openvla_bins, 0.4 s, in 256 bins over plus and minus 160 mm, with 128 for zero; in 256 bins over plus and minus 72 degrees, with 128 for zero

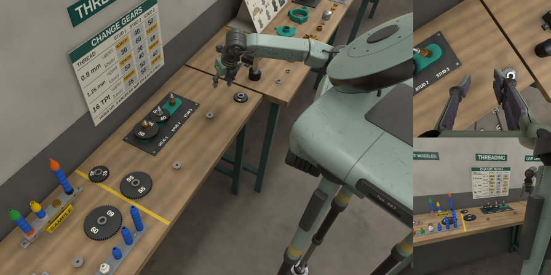R 61 -224 1356, -15 39 91, 90 -33 28, 47. Base. Camera 1015, 0 -65 -76

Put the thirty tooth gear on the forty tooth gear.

186 116 167 128 136 137 99 128 128 128
